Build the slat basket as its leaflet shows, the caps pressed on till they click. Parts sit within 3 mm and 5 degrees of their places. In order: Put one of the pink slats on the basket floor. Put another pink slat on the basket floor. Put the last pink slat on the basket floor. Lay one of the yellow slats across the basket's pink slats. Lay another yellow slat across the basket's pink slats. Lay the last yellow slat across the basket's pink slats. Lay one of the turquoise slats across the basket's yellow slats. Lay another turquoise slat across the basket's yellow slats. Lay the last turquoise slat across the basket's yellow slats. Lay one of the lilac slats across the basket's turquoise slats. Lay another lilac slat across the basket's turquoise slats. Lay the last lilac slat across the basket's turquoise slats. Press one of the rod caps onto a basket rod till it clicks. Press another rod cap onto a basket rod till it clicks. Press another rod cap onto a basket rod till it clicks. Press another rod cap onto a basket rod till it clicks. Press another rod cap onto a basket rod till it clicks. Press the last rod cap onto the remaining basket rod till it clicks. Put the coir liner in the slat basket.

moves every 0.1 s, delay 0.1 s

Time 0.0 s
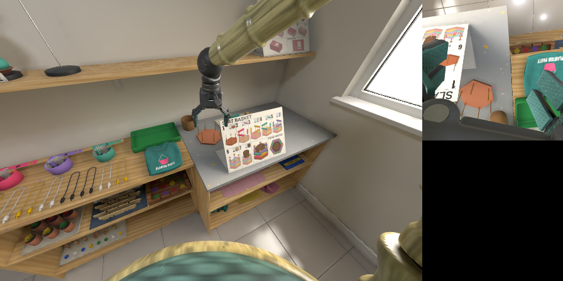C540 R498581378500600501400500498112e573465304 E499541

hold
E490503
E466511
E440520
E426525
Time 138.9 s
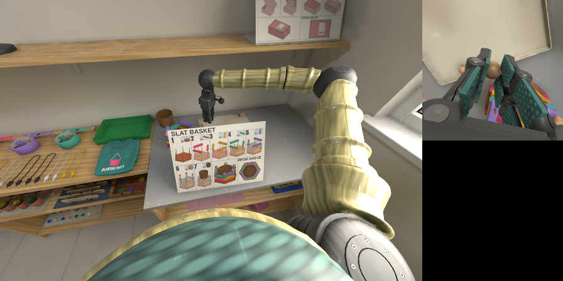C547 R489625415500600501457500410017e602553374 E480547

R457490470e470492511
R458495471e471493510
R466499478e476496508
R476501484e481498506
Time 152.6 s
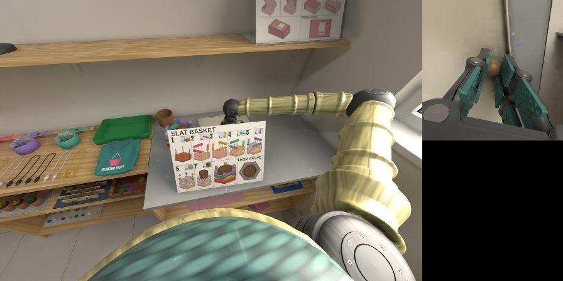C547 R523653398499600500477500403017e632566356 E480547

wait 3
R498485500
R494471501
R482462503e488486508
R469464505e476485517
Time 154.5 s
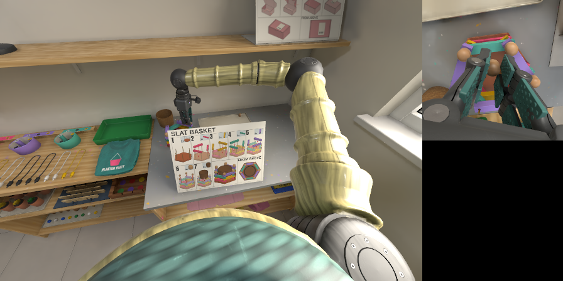C547 R458623410500600499477499403017e572551383 E480547

R448501509e449503507
R451501509e452504505
R461501507e460504503
R472501505
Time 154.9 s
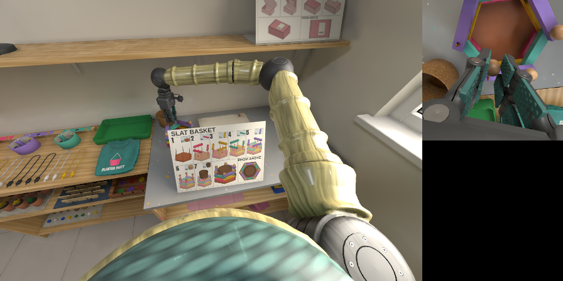C547 R436624414500600499477499403017e551552385 E480547

R486501502
hold
hold
hold
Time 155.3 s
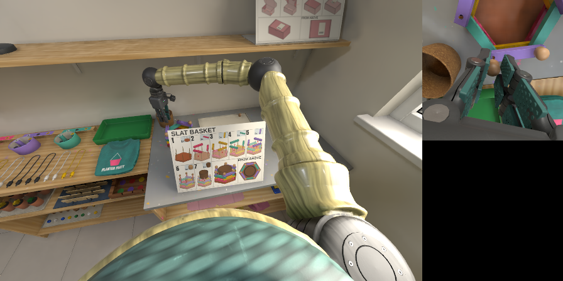C547 R431624415499600500477500403017e548552385 E480547

hold
R499508499
R499516499
R499517499
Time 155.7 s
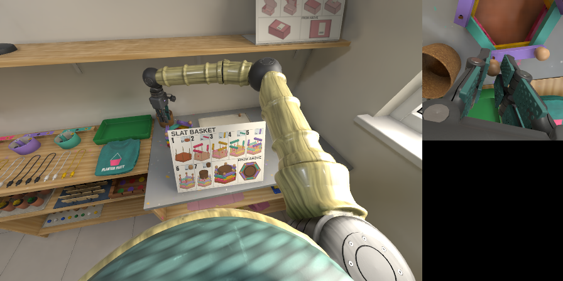C547 R431626415499600500477500403017e547553385 E480547

R499512500e501508501
R500509500e500507501
R500510500e500507501
R500512500
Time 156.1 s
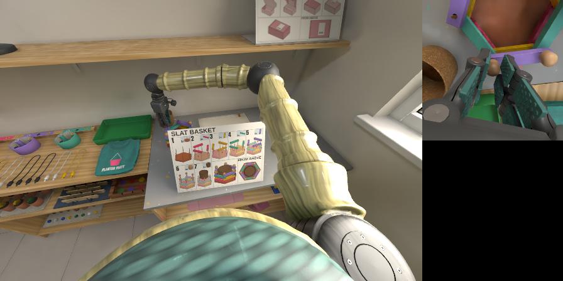C547 R431631415499600500477500403017e547556386 E480547

R500511500
hold
hold
R500504500
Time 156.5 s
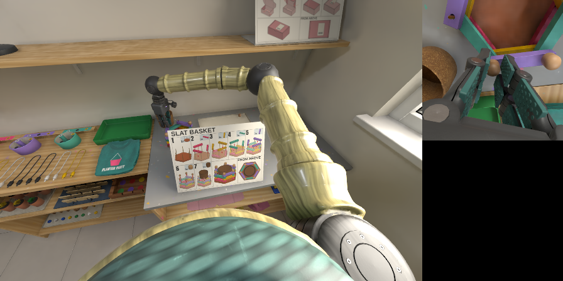C547 R431633415499600500477500403017e547557386 E480547

R500498500
R500497500
hold
hold
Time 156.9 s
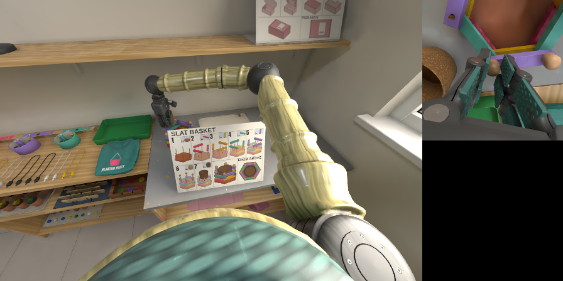C547 R431632414499600500477500403017e547556386 E480547

R499497500500500500511
hold
hold
hold
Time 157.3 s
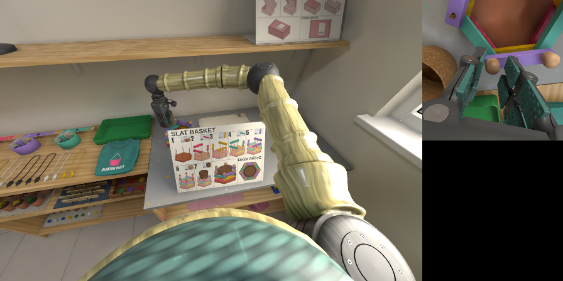C547 R431632415499600500477500403028e547556386 E480547

R504493501500500500503
R509480502e510492499
R522476504e520491499
R538485508e535494498
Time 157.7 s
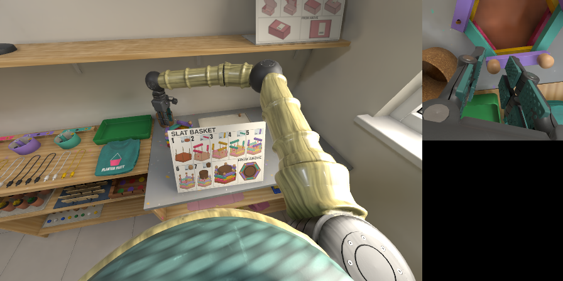C547 R435626416499600500477500403031e552553385 E480547

R549496512e544499497
R552501513e547501495
R552501513e545502494
R551500514e542503493
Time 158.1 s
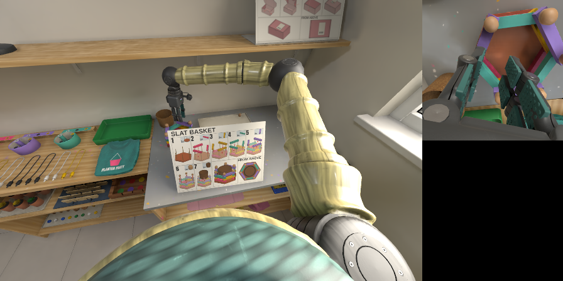C547 R457625421499600500477500403031e572553383 E480547

R551501516e539503492
R550503517e537503491
R550505517e537505490
R549507518e536506489
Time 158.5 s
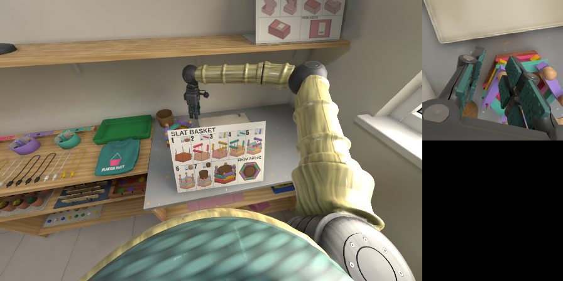C547 R479626428499600500477500403031e589554379 E480547

R549509519e533507489
R548510520500500499500e530507489
R548510521e528507489
R547510522e526507489
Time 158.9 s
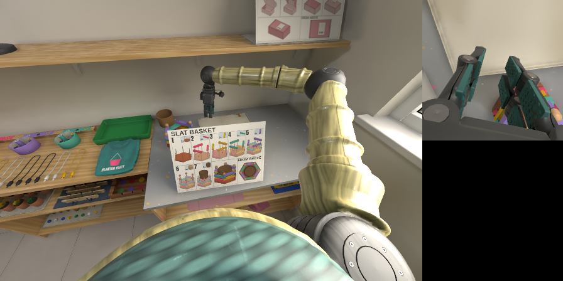C547 R500630437499600500477500403031e602558374 E480547

R547511523e524507489
R546511524e521508490
R545511525e517508492
R545510526e514506493
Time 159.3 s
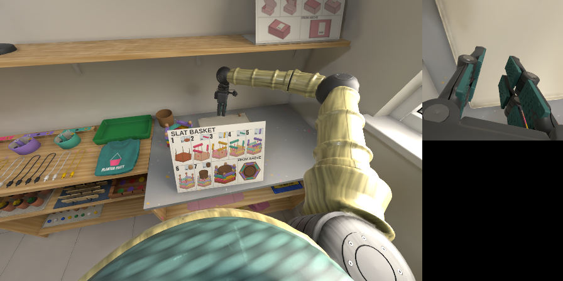C547 R520635448499600500477500403031e612561370 E480547

R543510526e512507494
R544509527e510506495
R542510527e507507497
R541510527e504508499
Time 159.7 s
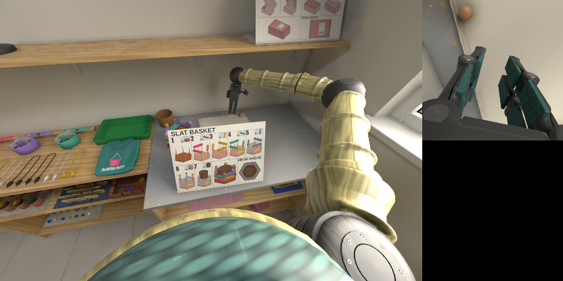C547 R539640460499600500477500403031e616564368 E480547

R535508524
R526506518
R515503511
R506501504
